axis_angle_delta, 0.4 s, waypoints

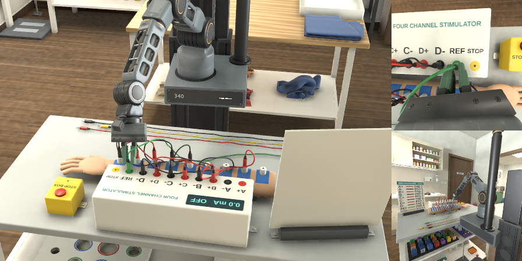R 685 -125 149, 56 6 -83, 11 -99 0, 11. Base. Camera 1871 183 1035, -83 -8 -54, -10 99 0

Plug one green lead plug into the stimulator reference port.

position: -0.1 0.0 -1.7; rotation: 0.01 1.00 0.05 0.8; gripper: 0.0
base: 0.0 0.0 0.0
